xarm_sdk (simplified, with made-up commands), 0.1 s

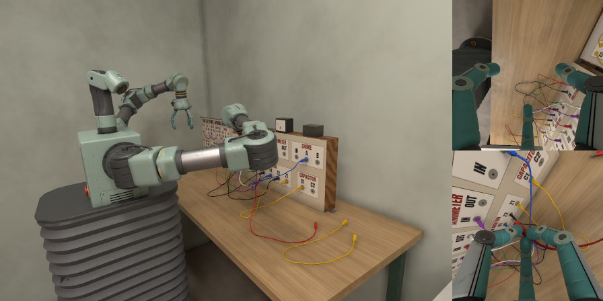R 571 -169 1047, 60 4 -80, -80 -5 -60, 7, tips 0 -18 147, 8 1 142, -8 1 142. L 446 342 1150, 5 4 -100, 74 67 7, 94, tips 0 55 146, 48 -28 147, -48 -27 147. Base. Camera -69 -943 1330, 50 83 -24, 85 -52 -6
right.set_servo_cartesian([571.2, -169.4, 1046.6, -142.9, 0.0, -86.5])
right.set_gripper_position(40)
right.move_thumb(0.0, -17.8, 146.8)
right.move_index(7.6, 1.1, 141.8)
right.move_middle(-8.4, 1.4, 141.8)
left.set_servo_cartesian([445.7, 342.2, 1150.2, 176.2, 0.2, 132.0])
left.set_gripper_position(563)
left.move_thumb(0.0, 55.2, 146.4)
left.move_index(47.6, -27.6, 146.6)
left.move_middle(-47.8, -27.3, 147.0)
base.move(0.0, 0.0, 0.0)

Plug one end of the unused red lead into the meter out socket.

right.set_servo_cartesian([624.4, -127.2, 1053.2, -143.0, -0.1, -88.0])
right.set_gripper_position(0)
right.move_thumb(0.0, -17.6, 146.6)
right.move_index(-2.1, -0.6, 136.5)
right.move_middle(0.8, 1.5, 137.4)
left.set_servo_cartesian([445.6, 342.3, 1150.2, 176.2, 0.2, 132.0])
left.set_gripper_position(565)
left.move_thumb(0.0, 54.5, 146.3)
left.move_index(47.8, -27.3, 146.5)
left.move_middle(-48.1, -27.4, 147.0)
base.move(0.1, 0.1, 0.0)
